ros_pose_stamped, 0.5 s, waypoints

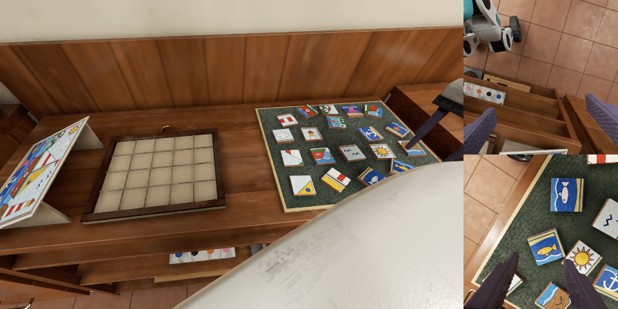R 171 -619 91, 0 0 -100, 100 1 0, 63. L 279 359 283, 0 0 -100, 0 100 0, 128. Base. Head -30 50. Camera 137 -38 465, 56 -32 -77, -50 -87 0
right_pose: {position: {x: 0.1709, y: -0.6185, z: 0.0905}, orientation: {x: 0.705, y: 0.709, z: 0.001, w: 0.000}}
right_gripper: {position: 0.0634}
left_pose: {position: {x: 0.2795, y: 0.3594, z: 0.2835}, orientation: {x: -0.001, y: 1.000, z: -0.001, w: 0.000}}
left_gripper: {position: 0.1280}
base: {forward: 0.0000, left: 0.0000, turn_left: 0.000}
head: {pan: -0.522, tilt: 0.871}

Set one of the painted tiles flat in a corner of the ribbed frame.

right_pose: {position: {x: 0.1812, y: -0.6110, z: 0.0514}, orientation: {x: 0.508, y: 0.861, z: -0.003, w: 0.000}}
left_pose: {position: {x: 0.2795, y: 0.3593, z: 0.2836}, orientation: {x: -0.001, y: 1.000, z: -0.001, w: 0.000}}
base: {forward: 0.0000, left: -0.0001, turn_left: 0.000}
head: {pan: -0.519, tilt: 0.870}
